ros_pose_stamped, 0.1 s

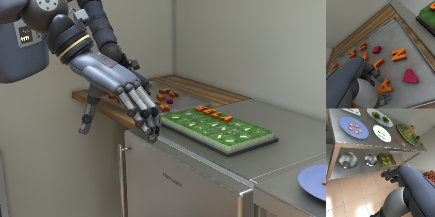R 473 -387 252, 0 0 -100, 100 0 0, 96, tips 15 -12 123, 21 106 124, 4 106 125, -13 107 122, -28 104 102. L 272 482 26, 0 0 -100, -57 -82 0, 16, tips 15 -25 125, 15 -69 126, 6 -43 74, -10 -41 66, -22 -39 60. Base. Camera 696 -1068 510, -20 93 -30, 98 21 -2
right_pose: {position: {x: 0.4727, y: -0.3866, z: 0.2517}, orientation: {x: 0.707, y: 0.707, z: 0.000, w: 0.000}}
right_gripper: {position: 0.0960}
right_thumb: {thumb_x: 0.0149, thumb_y: -0.0120, thumb_z: 0.1231}
right_index: {index_x: 0.0211, index_y: 0.1057, index_z: 0.1242}
right_middle: {middle_x: 0.0039, middle_y: 0.1063, middle_z: 0.1253}
right_ring: {ring_x: -0.0125, ring_y: 0.1067, ring_z: 0.1216}
right_little: {little_x: -0.0282, little_y: 0.1044, little_z: 0.1022}
left_pose: {position: {x: 0.2717, y: 0.4821, z: 0.0258}, orientation: {x: 0.955, y: -0.298, z: 0.000, w: 0.001}}
left_gripper: {position: 0.0162}
left_thumb: {thumb_x: 0.0147, thumb_y: -0.0249, thumb_z: 0.1246}
left_index: {index_x: 0.0148, index_y: -0.0689, index_z: 0.1259}
left_middle: {middle_x: 0.0061, middle_y: -0.0435, middle_z: 0.0741}
left_ring: {ring_x: -0.0102, ring_y: -0.0406, ring_z: 0.0657}
left_little: {little_x: -0.0217, little_y: -0.0387, little_z: 0.0597}
base: {forward: 0.0000, left: 0.0000, turn_left: 0.000}

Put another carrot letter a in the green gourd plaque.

right_pose: {position: {x: 0.4729, y: -0.3864, z: 0.2517}, orientation: {x: 0.707, y: 0.707, z: 0.000, w: 0.000}}
left_pose: {position: {x: 0.2719, y: 0.4821, z: 0.0252}, orientation: {x: 0.955, y: -0.298, z: 0.000, w: 0.001}}
left_gripper: {position: 0.0089}
left_thumb: {thumb_x: 0.0147, thumb_y: -0.0304, thumb_z: 0.1246}
left_index: {index_x: 0.0148, index_y: -0.0624, index_z: 0.1259}
left_middle: {middle_x: 0.0059, middle_y: -0.0437, middle_z: 0.0737}
left_ring: {ring_x: -0.0103, ring_y: -0.0405, ring_z: 0.0649}
left_little: {little_x: -0.0214, little_y: -0.0388, little_z: 0.0599}
base: {forward: -0.0002, left: 0.0000, turn_left: 0.000}
